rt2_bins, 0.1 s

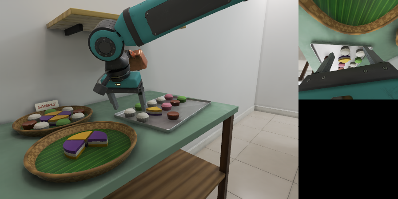R 615 374 79, 26 -34 -90, 80 60 0, 90. Camera 144 637 241, 78 -57 -25, -60 -80 -4

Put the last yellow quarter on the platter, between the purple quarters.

0 132 113 126 128 128 123 47
